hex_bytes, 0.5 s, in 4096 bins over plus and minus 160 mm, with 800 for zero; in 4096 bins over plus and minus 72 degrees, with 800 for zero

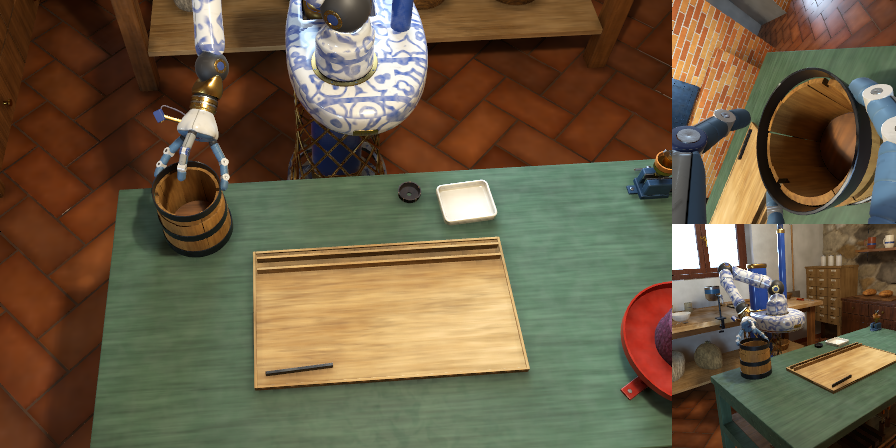R -321 1255 932, -19 46 -87, 6 89 45, 120, tips 0 -45 148, 75 27 144, -74 28 145. Base. Camera 1442, 0 84 54, 100 0 0

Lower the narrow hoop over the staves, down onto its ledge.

806808807800800800B6B8007078049188768196E187A810800800800
